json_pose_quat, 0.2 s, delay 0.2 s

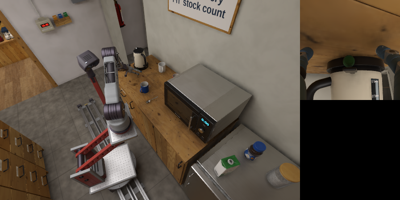R 531 698 919, 56 42 -71, -60 80 0, 97, tips 19 -64 151, 18 48 152, -18 102 129, -18 -101 129. Base. Camera 338 -694 1978, 15 64 -75, 94 -33 -9
{"arm": {"position": [0.531, 0.698, 0.919], "rotation": [0.361, -0.295, 0.876, 0.121], "gripper": 0.097, "thumb": [0.019, -0.064, 0.151], "index": [0.018, 0.048, 0.152], "middle": [-0.018, 0.102, 0.129], "ring": [-0.018, -0.101, 0.129]}, "base": [0.000, 0.000, 0.000]}

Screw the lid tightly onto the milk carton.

{"arm": {"position": [0.546, 0.706, 0.918], "rotation": [0.365, -0.271, 0.884, 0.109], "gripper": 0.085, "thumb": [0.019, -0.060, 0.151], "index": [0.018, 0.039, 0.150], "middle": [-0.018, 0.102, 0.128], "ring": [-0.018, -0.102, 0.128]}}
